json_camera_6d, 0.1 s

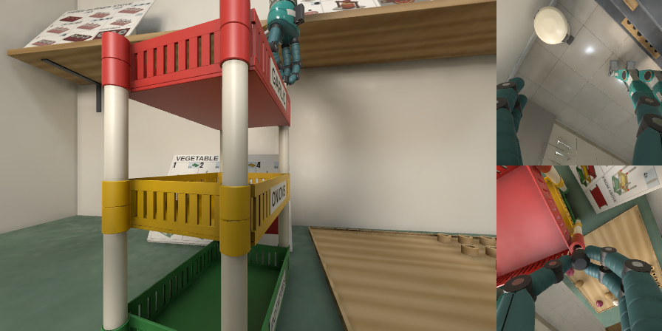R 77 -192 410, 1 100 0, 64 -1 77, 13, tips 0 -16 144, 12 14 146, -12 12 146. L -522 -29 -214, 0 100 0, 89 0 45, 126, tips 0 75 145, 12 -74 147, -12 -74 147. Base. Head -27 0. Camera 1087, 0 -100 0
{"right": {"position": [0.077, -0.192, 0.410], "rotation": [-0.767, 0.002, 0.641, 0.641, -0.006, 0.767], "gripper": 0.013, "thumb": [0.000, -0.016, 0.144], "index": [0.012, 0.014, 0.146], "middle": [-0.012, 0.012, 0.146]}, "left": {"position": [-0.522, -0.029, -0.214], "rotation": [-0.453, 0.000, 0.891, 0.891, 0.000, 0.453], "gripper": 0.126, "thumb": [0.000, 0.075, 0.145], "index": [0.012, -0.074, 0.147], "middle": [-0.012, -0.074, 0.147]}, "base": [0.000, 0.000, 0.000], "head": [-0.472, 0.000]}

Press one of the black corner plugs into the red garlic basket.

{"right": {"position": [0.077, -0.191, 0.410], "rotation": [-0.768, 0.000, 0.641, 0.641, -0.007, 0.768], "gripper": 0.000, "thumb": [0.000, 0.008, 0.132], "index": [0.012, -0.008, 0.136], "middle": [-0.012, -0.006, 0.137]}, "left": {"position": [-0.522, -0.029, -0.214], "rotation": [-0.453, 0.000, 0.891, 0.891, 0.000, 0.453], "gripper": 0.126, "thumb": [0.000, 0.075, 0.145], "index": [0.012, -0.074, 0.147], "middle": [-0.012, -0.074, 0.147]}, "base": [0.000, 0.000, 0.000], "head": [-0.472, 0.000]}
